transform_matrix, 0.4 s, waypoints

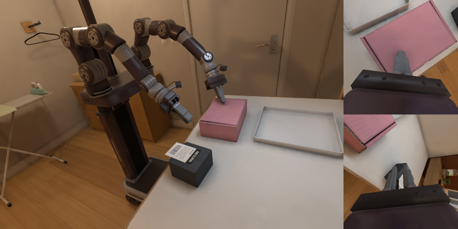R 545 -205 147, 80 -15 -58, 51 -34 79, 17. L 610 60 101, 43 -38 -82, -67 -74 0, 0. Base. Camera 828 -715 502, -50 72 -48, 86 47 -18
right matrix: 0.318 0.512 0.798 0.545 0.929 -0.336 -0.154 -0.205 0.190 0.790 -0.583 0.147; gripper: 0.017
left matrix: 0.611 -0.668 0.425 0.610 -0.551 -0.744 -0.378 0.060 0.569 -0.003 -0.823 0.101; gripper: 0.000
base: 0.000 0.000 0.000

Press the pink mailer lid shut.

right matrix: 0.204 0.514 0.833 0.474 0.977 -0.155 -0.143 -0.273 0.056 0.843 -0.534 0.136; gripper: 0.029
left matrix: 0.613 -0.667 0.424 0.609 -0.550 -0.745 -0.376 0.061 0.567 -0.003 -0.824 0.092
